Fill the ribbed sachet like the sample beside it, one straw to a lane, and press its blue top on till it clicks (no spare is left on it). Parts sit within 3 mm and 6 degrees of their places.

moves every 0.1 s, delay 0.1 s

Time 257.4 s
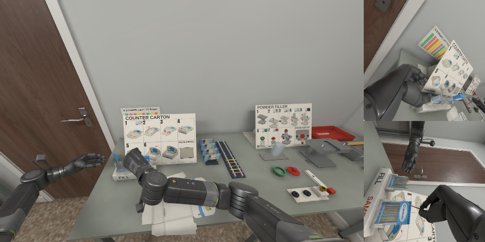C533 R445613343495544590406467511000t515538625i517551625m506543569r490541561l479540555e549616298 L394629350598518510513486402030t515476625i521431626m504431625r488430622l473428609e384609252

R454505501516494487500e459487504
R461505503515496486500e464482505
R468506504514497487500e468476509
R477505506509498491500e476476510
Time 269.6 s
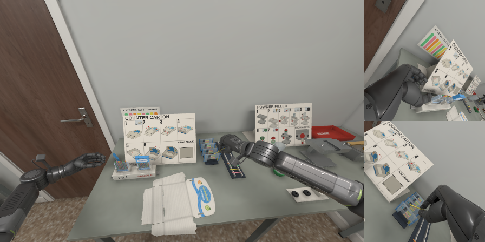C533 R545616357489591540459459581000t515537625i517551625m507543568r490541561l478540555e623584268 L394629350598518510513486402030t515476625i521431626m504431625r488430622l473428609e383609252

R442490481513489491500
R440492482513489491500e467534526
R440494484512489491500
R440495485512490491500
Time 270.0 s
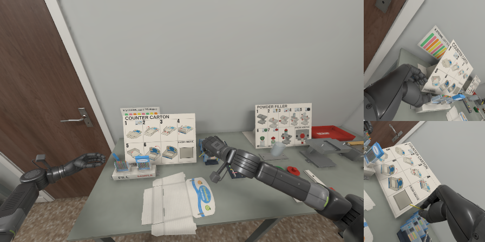C533 R526612351493585552444453569000t515537625i517551625m507543568r490541561l478540555e613597276 L394629350598518510513486402030t515476625i521431626m504431625r488430622l473428609e383609252

R440498485512490491500
R440499486513490491500
R439500488513490491500
R440500489513490491500e449516522
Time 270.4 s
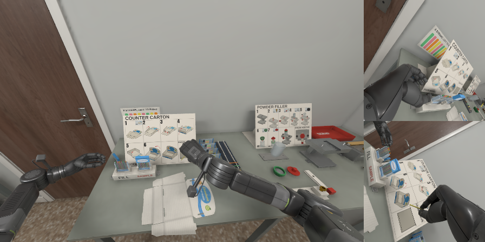C533 R500611346496575566429451550000t515537625i517551625m507543568r490541561l478540555e596609286 L394629350598518510513486402030t515476625i521431626m504431625r488430622l473428609e383609252

R440501490513490490500
R440501491513491490500
R440502493513491490500
R440503494514491490500
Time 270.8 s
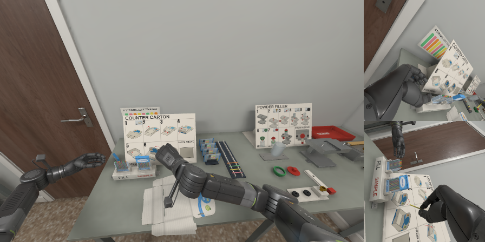C533 R476611343496563577417455533000t515537625i517551625m507543568r490541561l478540555e576615294 L394629350598518510513486402030t515476625i521431626m504431625r488430622l473428609e383609252

R441504495515491489500e452498512
R441504496515491489500e453494512
R443504498516492488500e454492511
R446505499516492488500e455492508
